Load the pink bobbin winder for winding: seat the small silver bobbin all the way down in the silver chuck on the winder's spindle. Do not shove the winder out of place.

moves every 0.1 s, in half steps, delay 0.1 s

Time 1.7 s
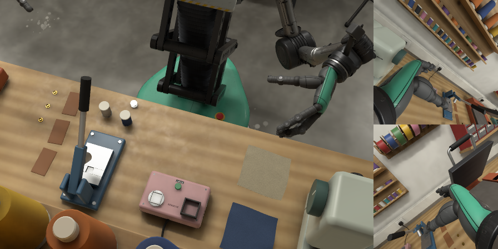C563 R386704421543528414413487453096t515488623i521606624m504606625r487607622l472604602e399762524 L544705360403521491489491599096t515512623i521394624m504394625r487393622l472396602e574761437

hold
Lm500502500
Li498500500m500519499r500511501l500502501
Li496500500m500544485r500542494l502524507
Li495500500m502555462r502564467l506554496
Lm502542456r503552448l507561468
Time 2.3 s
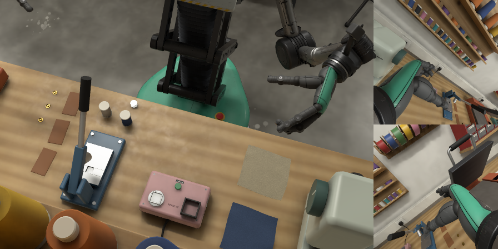C563 R386704421543528414413487453096t515488623i521606624m504606625r487607622l472604602e399762524 L544705360403521491489491599086t515512623i518395624m504427618r487422620l473410608e574761437

Li498500500m502518468r502524456l504538454
Ll502512463
Lm500501494r500500495l500500483
Li500501500m500500496r500499495l501500494
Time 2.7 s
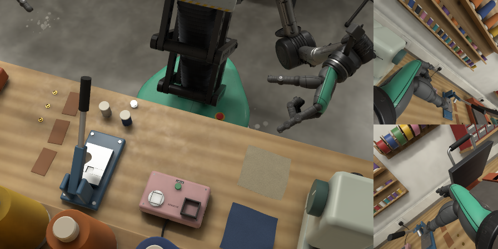C563 R386704421543528414413487453096t515488623i521606624m504606625r487607622l472604602e399762524 L544705360403521491489491599072t515512623i516395624m506456578r490460571l478461563e574761437

L496502503t500494501i500506501
L489508509500498498500t500489501i500511501
L476522515501498494500t500488501i499515501r500500499
L459534523501496490500t500487500i500514500
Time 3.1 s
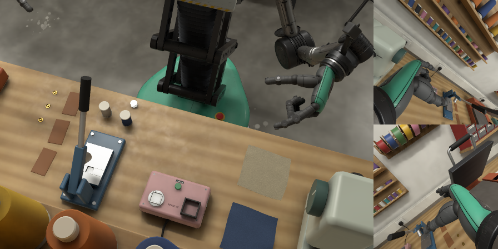C563 R386704421543528414413487453096t515488623i521606624m504606625r487607622l472604602e399762524 L543706361403523490488491599059t515504624i516404625m506456575r490459566l479461559e573762437

L443550523501494488500t500487500i500513500
L429562518502492484500t500487500i500512500
L421570505504492482500t500487500i500513500
L419574490504492482500t500488500i500511500
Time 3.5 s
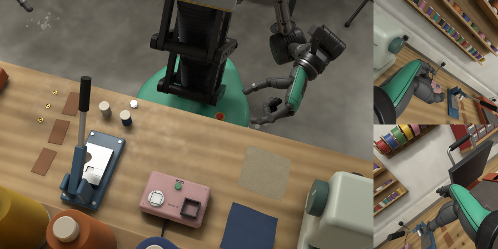C563 R386704421543528414413487453096t515488623i521606624m504606625r487607622l472604602e399762524 L530717365406532486482491598035t515489624i515421625m506456575r490460566l479461559e570768445

L417574484502492482500t500490500i500505500
L417572486502492484500t500502500
L414570494502492486500t501494499i501510498m500500498r500500498l500500499
L411568501502492486500t500499500i500501500m500501500r500500499l500500501
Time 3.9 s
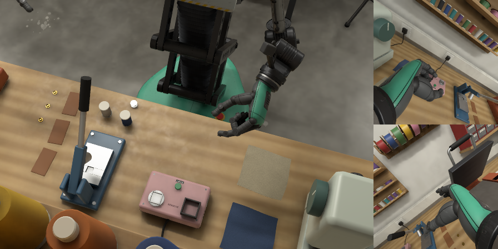C563 R386704421543528414413487453096t515488623i521606624m504606625r487607622l472604602e399762524 L513733362412543481476492597024t515481624i515428625m506456575r490460566l479461559e566772451

L410566513502494486500t500493499i500506499m500500499l500499500
L411564524501494488500t500484497i501513497m500500498r500500498l500499498e489510523
L414562532501494488500t499500500i499497500m500500501r500500501l501500500e499508522
L419562541501494488500i499493501l500501501e504506519
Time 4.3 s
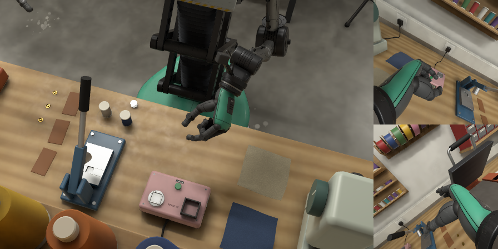C563 R386704421543528414413487453096t515488623i521606624m504606625r487607622l472604602e399762524 L495746365417551478470493595006t515469623i516439623m506456572r490460564l479460558e560775456

L419558551501494490500m500500502l500500501e491508523
L422556559501494488500t500504501e492508519
L426552566501494488500e490506519
L433552573501494488500e496504514
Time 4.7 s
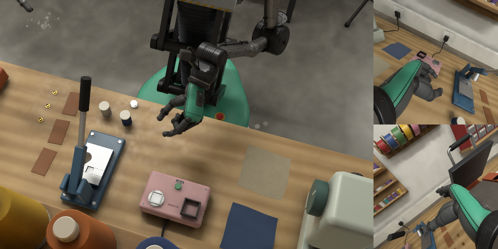C563 R386704421543528414413487453096t515488623i521606624m504606625r487607622l472604602e399762524 L478759376423558475466495594019t514477624i515429625m506457575r490460566l478461559e560777460

L440548581501494488500e494504515
L447544588504494486500e495504509
L457540594504494486500e495504511
L468536599502494486500e494506519
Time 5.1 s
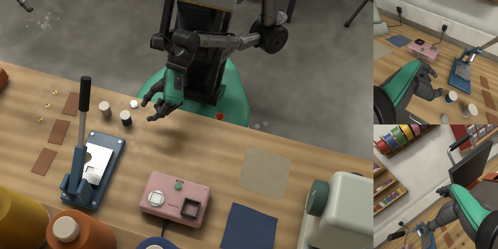C563 R386704421543528414413487453096t515488623i521606624m504606625r487607622l472604602e399762524 L466768393429565472461497592019t515477625i515429625m506457574r490460566l478461559e558777463

L481530594502494486500e497504512
L492522584502494486500e497502508
L499516562501496488500
L501510540503498492500
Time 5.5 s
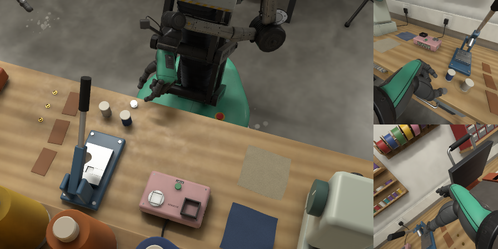C563 R386704421543528414413487453096t515488623i521606624m504606625r487607622l472604602e399762524 L463774412437571469456500590019t515477625i515429625m506457574r490460566l478461559e558778466

L500504520
L501502508
L500500502
hold
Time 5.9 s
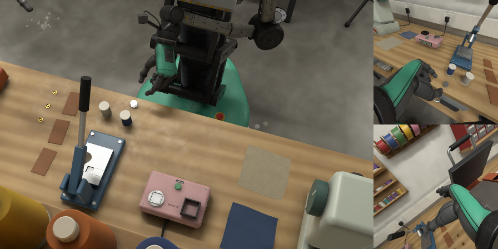C563 R386704421543528414413487453096t515488623i521606624m504606625r487607622l472604602e399762524 L463775416439573469455500589019t515477625i515429625m506457574r490460566l478461559e557779469

hold
L498502498
L493506493
L484514486
L474522479
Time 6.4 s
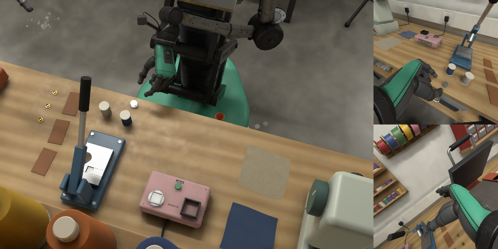C563 R386704421543528414413487453096t515488623i521606624m504606625r487607622l472604602e399762524 L462776415439573470456500590019t515477625i515429625m506457574r490460566l478461559e556779468

L469530474
L467536474
L474538479e487498488
L486536486e497498492
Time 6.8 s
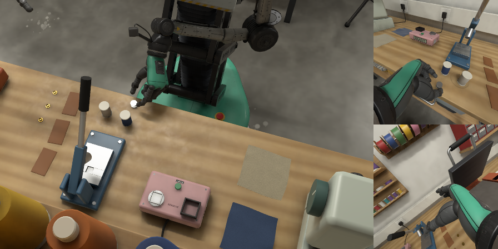C563 R386704421543528414413487453096t515488623i521606624m504606625r487607622l472604602e399762524 L455783410439573470456500590019t515477625i515429625m506457574r490460566l478461559e552779467

L495530493e502500498
L498522500e504500502
L500516500
hold
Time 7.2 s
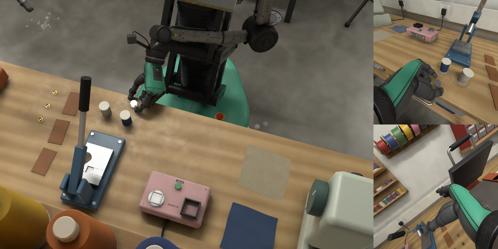C563 R386704421543528414413487453096t515488623i521606624m504606625r487607622l472604602e399762524 L454787409438573470456500590019t517477624i515429625m506457574r490460566l478461559e552778466

L500512500
Lt496501500
Lt496499500i499499501
L500506500t497495500i499503501
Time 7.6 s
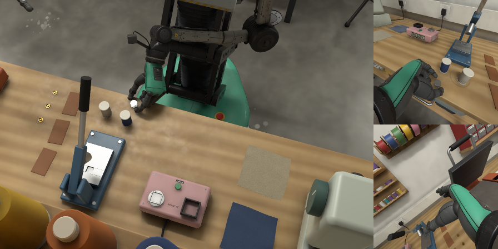C563 R386704421543528414413487453096t515488623i521606624m504606625r487607622l472604602e400762524 L454787409438572469456500590019t517477624i516429625m506457574r490460566l478461559e552778466

L498498502
L498496502t498495500i499506500
L500498502t499495500i500508499
Lt499495500i500508500
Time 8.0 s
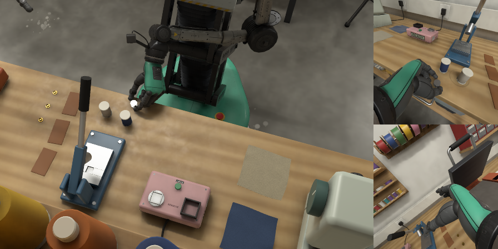C563 R386704421543528414413487453096t515488623i521606624m504606625r487607622l472604602e399762524 L454787409439573470456500590012t515472625i515433626m506457574r490460566l478461559e551778466

Lt500495500i501507500
L500500500t500495500i501506500
Lt500494500i501508500
Lt500495500i501506500
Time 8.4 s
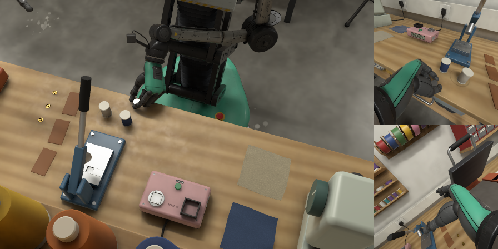C563 R386704421543528414413487453096t515488623i521606624m504606625r487607622l472604602e399762524 L454787409439573470456500590002t516467625i516441626m506457574r490460566l478461559e552778466

Lt499494499i501507499
L500496500t499494499
L500488500t499495500
L502472496t500496500
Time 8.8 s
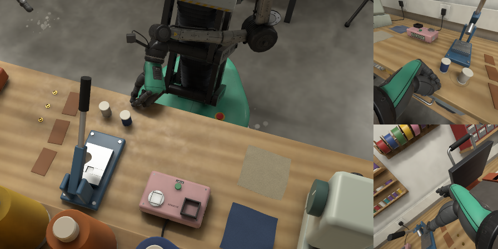C563 R386704421543528414413487453096t515488623i521606624m504606625r487607622l472604602e399762524 L454787409439573470456500590000t515461624i517448626m506457574r490460566l478461559e551778466

L503456492t500497499i500504499m500500499r500500499
L506436485t501494498i501508498m500500497r500500497l501500498
L509422475e479492469
L520426454500498500500m500500497r500500497l501500497e493484443
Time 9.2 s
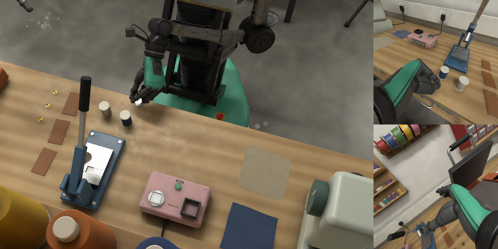C563 R386704421543528414413487453096t515488623i521606624m504606625r487607622l472604602e399762524 L455776407439573470456500590000t515460625i517449626m506457573r490460564l479460558e549778465

L530446431500496500500i501504499m500500497r500500497e513476425
L541468412500496500500t500496499i500501500m500500498r500499499l500500499e532470421
L546484403500496500500m500500501r500500501l500500501
L546492401500494500500t500495498i500503499m500500501
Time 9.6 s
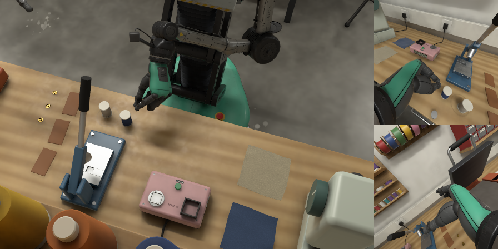C563 R386704421543528414413487453096t515488623i521606624m504606625r487607622l472604602e399762524 L461766392439573469454500589000t515460625i517449625m506457570r490459562l479460556e551773451

L546496403500494500500i501504499r500499500
L546494403500494500500m500500499r500499499l500500499
L546496403500494500500t501494498
L546494403m500500498r500500499
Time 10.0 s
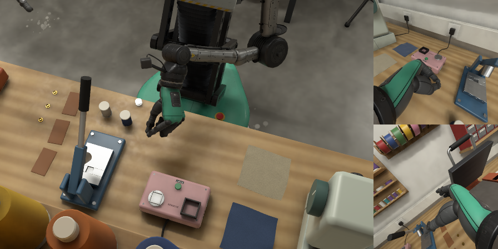C563 R386704421543528414413487453096t515488623i521606624m504606625r487607622l472604602e399762524 L471766371441573467451500587000t515460624i517449625m506457570r490459562l479460556e555770444

L548496403500494500500r500500499l500500499
L546494405498494500500t500495498r500500499
L543496410498494500500
L538496422e506476470
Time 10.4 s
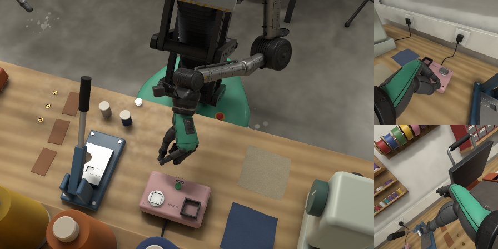C563 R386704421543528414413487453096t515488623i521606624m504606625r487607622l472604602e399762524 L480765351442573465448500585000t515460624i517449626m506457569r490459561l478460555e557766438

L530496437500496500500i500503499r500500499e505478474
L522496454
L513500471
L508500487500498500500i501503499l501499500
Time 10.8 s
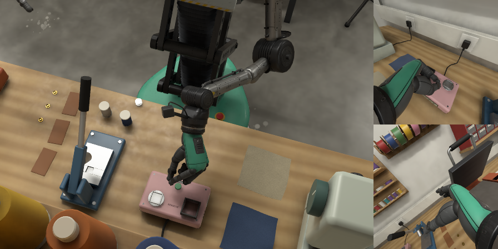C563 R386704421542528414413487453096t515488623i521606624m504606625r487607622l472604602e400762524 L485765339443574464446500584000t515460624i517449625m506457569r490459561l478460555e557762433

Lt501496499
L500498500i501502499
Li500501499
Lt500497499i500499500m500500501r500500501l500501501
Lm500500502r500500502
Lr500500502l500501502
Lm500500502r500500502
hold
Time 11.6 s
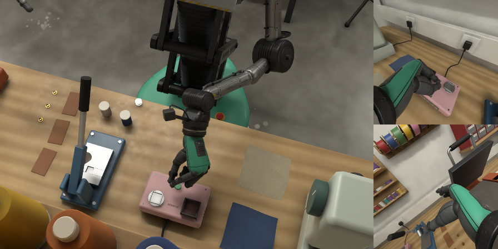C563 R386704421543528414413487453096t515488623i521606624m504606625r487607622l472604602e400762524 L486765338443573463445500584000t515462625i518451625m506457571r490459563l479461557e557761432

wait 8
Lt500497498i500498500
hold
Lt500496498i500499500
Lt500495499i500500499m500500499r500500499l500500499
L500500504t500496499i500498500
L497500512t500504500i499490502m500500501r500500501l501500500
L493502523t500514500i499480502m500500503l500500502
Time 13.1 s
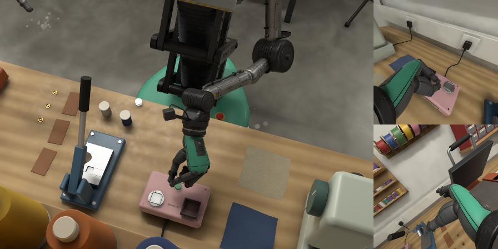C563 R386704421543528414413487453096t515488623i521606624m504606625r487607622l472604602e400762524 L486765338443573463445500584000t515462624i518451625m506457571r490459562l478461557e557761432

L489506541500502500500t500518500i498476502r500501503
L484508563500504500500t500514500i498482499m500500502r500500502l500500502
L478510580500504500500i499492499
L475512592500504500500t500501500i499498499r500500501e514526538
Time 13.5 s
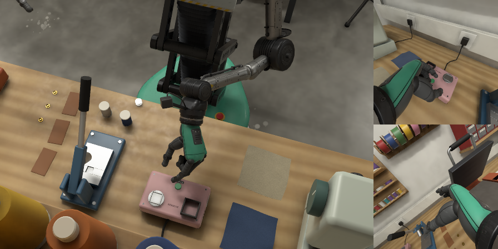C563 R386704421543528414413487453096t515488623i521606624m504606625r487607622l472604602e400762524 L483766348442573464447500585021t515479624i516428627m506457574r491460565l478461559e558764436

L472512597500504500500e514524538
L472512599500506500500i499501499e511524540
L474512602500506500500t500499500e507522541
L474512602e505520541
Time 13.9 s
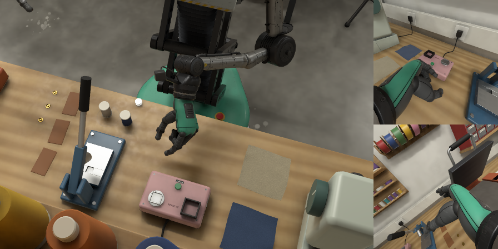C563 R386704421543528414413487453096t515488623i521606624m504606625r487607622l472604602e399762524 L478768369441573465449500586022t515479624i515428626m506457574r491460566l479461559e561770444

L474512600500504500500
L470514599500506500500
L468516599500506498500t500499500
L466516597502506498500e492514535
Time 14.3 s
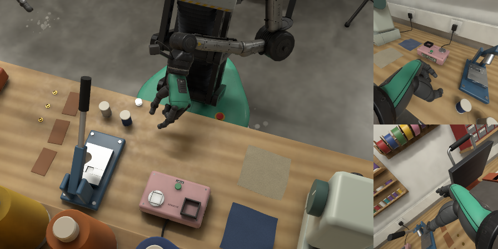C563 R386704421543528414413487453096t515488623i521606624m504606625r487607622l472604602e400762524 L473771389440573467452500588021t515478624i515428625m506457574r491460566l479461559e562774453

L467516595e490512531
L471514589500504500500e492512531
L483508578500504500500e496510530
L493502562500504500500
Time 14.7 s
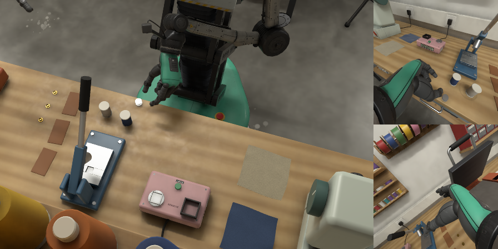C563 R386704421543528414413487453096t515488623i521606624m504606625r487607622l472604602e400762524 L467773409439573469454500589020t515478624i515428625m506457574r491460566l479461559e560777461

L497500542
L499500524
hold
L500500502
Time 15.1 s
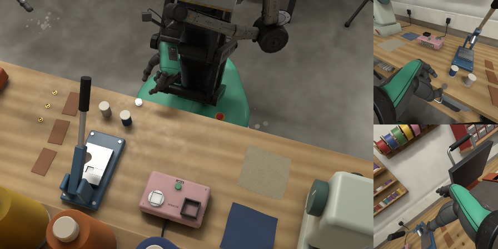C563 R386704421543528414413487453096t515488623i521606624m504606625r487607622l472604602e399762524 L466773417439573469455500589020t515478624i515428625m506457574r491460566l479461559e560778465

hold
hold
L495506495
L485514490
L474526481
